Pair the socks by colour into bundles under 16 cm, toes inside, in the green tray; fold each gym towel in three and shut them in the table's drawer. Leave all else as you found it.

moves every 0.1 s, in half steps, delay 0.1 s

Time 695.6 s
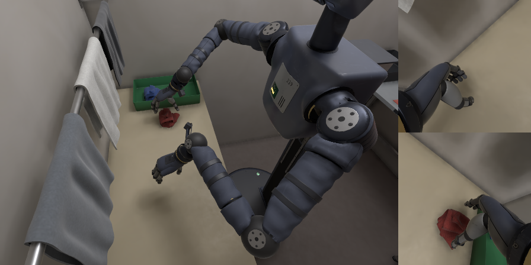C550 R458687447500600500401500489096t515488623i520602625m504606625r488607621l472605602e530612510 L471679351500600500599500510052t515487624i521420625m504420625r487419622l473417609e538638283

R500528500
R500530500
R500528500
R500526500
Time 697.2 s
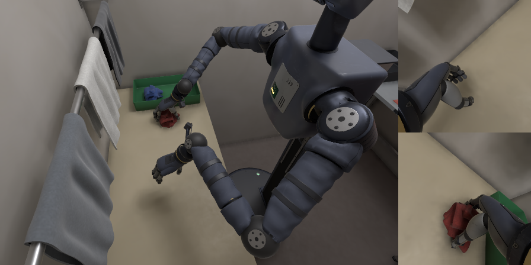C550 R458703447500600500400500491096t515488623i520602625m504606625r488607621l472604602e528619506 L471679351500600500599500510052t515487624i521420625m504420625r487419622l473417609e538638283

hold
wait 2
Rt500505501i501498500m500495500r500495500l500497502
hold
Rt500507501m500495500r500495500l500497502
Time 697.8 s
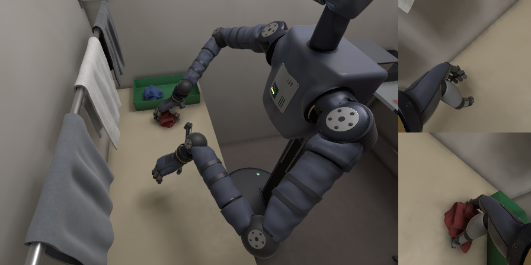C550 R458703447500600500400500491096t515489623i521600626m504605625r488606622l472604603e528619506 L471679351500600500599500510052t515487624i521420625m504420625r487419622l473417609e538638283

Rt500507500m500495500r500495500l500496502
Rt500506500m500495500r500495500
Rt500505500m500495500r500495500
Rt500506500i500508498m500495500r500495500l500499501
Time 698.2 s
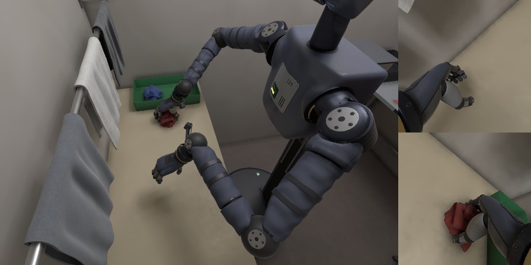C550 R458703447500600500400500491084t515498624i521596627m504598625r488598622l472599605e528619506 L471679351500600500599500510052t515487624i521420625m504420625r487419622l473417609e538638283

Rt500507500m500495500r500495500
Rt500506500m500495500r500495500l500497501
Rt500506500m500495500r500495500l500495502
Rt500505500m500495500r500495500l500495502
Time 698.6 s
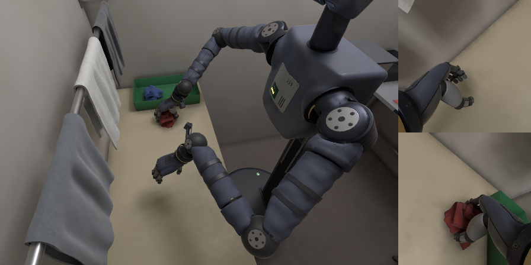C550 R458703447500600500400500491077t515505624i521603625m504592625r488592621l472595607e528619506 L471679351500600500599500510052t515487624i521420625m504420625r487419622l473417609e538638283

Rt500505500m500495500r500495500l500494501
R500500500t500505500m500495500r500495500l500495500
Rt500505500m500495500r500495500l500498500
Rm500495500r500495500l499501499
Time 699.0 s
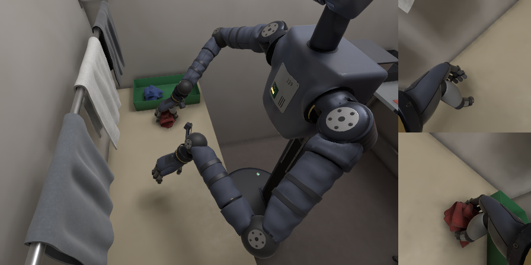C550 R458703447500600500400500491069t515510624i521603625m504586625r488586621l473585610e528619506 L471679351500600500599500510052t515487624i521420625m504420625r487419622l473417609e538638283

Rt500504500m500495500r500495500l499503498
Rm500495500r500495500l499503498
Rt500503500m500495500r500495500l499507498
Rt500503500m500495500r500495500l499508498
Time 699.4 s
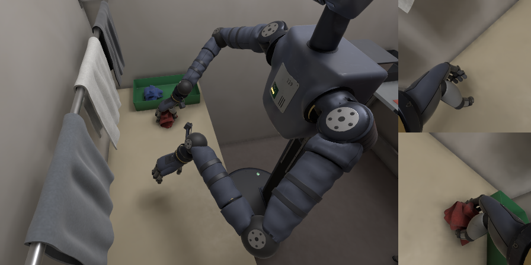C550 R458703447500600500400500491062t515514624i521603625m504580625r488580621l473582611e528619506 L471679351500600500599500510052t515487624i521420625m504420625r487419622l473417609e538638283

Rt500503500m500495500r500495500
Rt500503500m500495500r499495500
Rt500503500m500495500r499495500
Rt500503500m500495500r500495500
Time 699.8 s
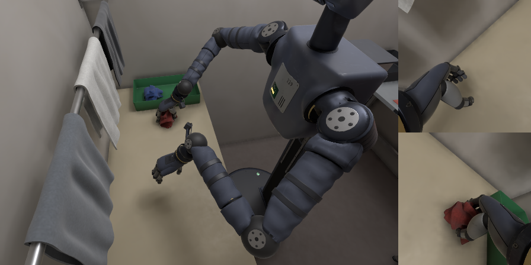C550 R458703447500600500400500491057t515517624i521603625m504574625r488574622l472590609e528619506 L471679351500600500599500510052t515487624i521420625m504420625r487419622l473417609e538638283

Rt500503500m500495500r500495500
Rt500498500m500494500r500495500
Rm500494500r500495500
Rm500494499r500495500
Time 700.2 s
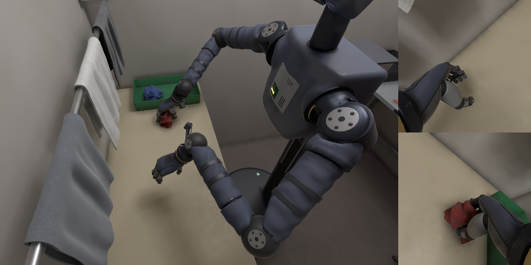C550 R458703447500600500400500491053t515518624i521603625m504569626r487567622l472590609e528619506 L471679351500600500599500510052t515487624i521420625m504420625r487419622l473417609e538638283

Rt500499500m500494499r500495500
Rm500494499r500495500
Rm500495500r500495500
Rm500495500r500494500
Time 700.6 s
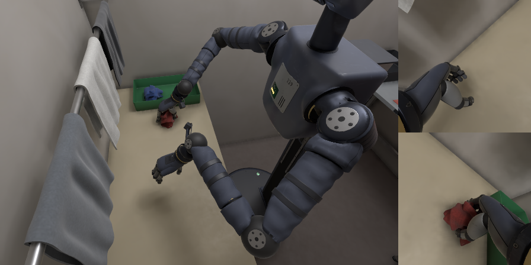C550 R458703447500600500400500491054t515514624i521603625m504563625r487562622l472590609e528619506 L471679351500600500599500510052t515487624i521420625m504420625r487419622l473417609e538638283

Rm500494500r500494500
Rm500493499r500494500
Rt500501500m500493499r500494499
Rt500501500m500493499r500494499
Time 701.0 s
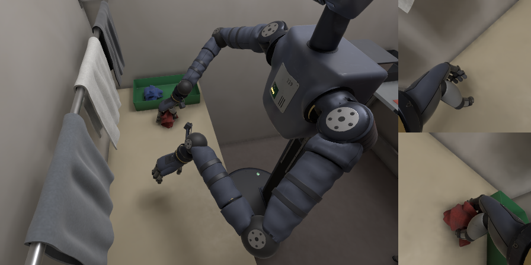C550 R458703447500600500400500491052t515514624i521603625m504558626r487555622l472590609e528619506 L471679351500600500599500510052t515487624i521420625m504420625r487419622l473417609e538638283

Rm500493499r500494500
Rm500493499
Rt500502500m500493499
Rt501512499i500495501m500495497r500516500
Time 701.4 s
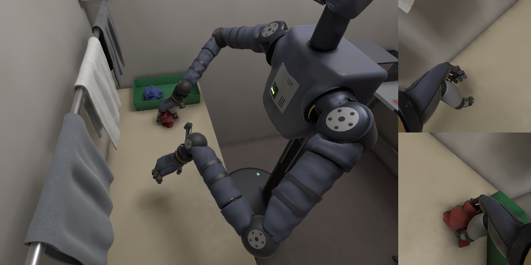C550 R458703447500600500400500491052t515512624i521603625m504553627r487549622l472590609e528619506 L471679351500600500599500510052t515487624i521420625m504420625r487419622l473417609e538638283

Rt502527495i499487503m501493495r500524499l501499500
Rt503540489i499480503m501489493r500519499
Rt503536489i499482502m501487494r500507499l501498501
Ri500487499m502483493r500499500l500498501
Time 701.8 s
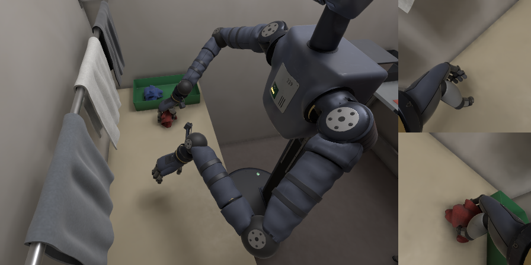C550 R458703447500600500400500491031t517526623i520590628m503553626r487569622l472589609e528619506 L471679351500600500599500510052t515487624i521420625m504420625r487419622l473417609e538638283

Rt501524490i500492498r501496500
Rt500523490i500494498r501494500l500499500
Rt499531487i500488496r500490500l500501500
Rr500489500
